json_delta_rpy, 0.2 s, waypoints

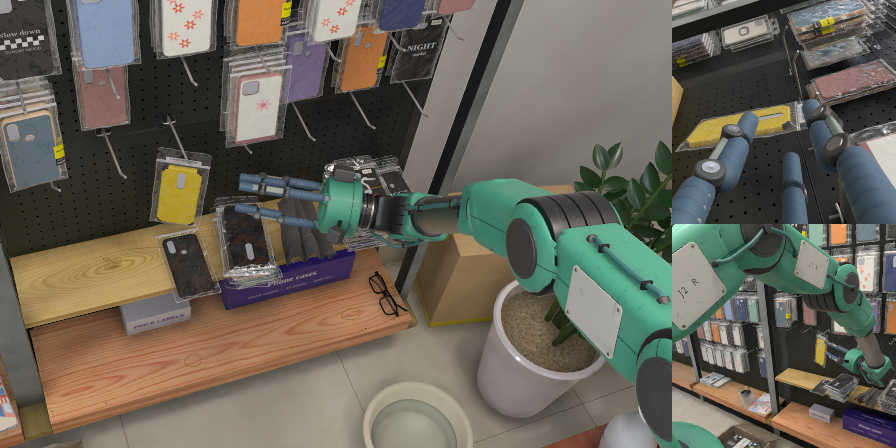R 975 186 274, 38 92 6, -43 12 89, 46. Camera 101 517 1383, 54 -32 -78, -35 -93 15

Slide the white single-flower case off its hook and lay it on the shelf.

{"arm": {"position": {"x": -17.1, "y": -40.4, "z": 28.3}, "rotation": {"roll": -1.9, "pitch": -1.1, "yaw": 2.0}}}
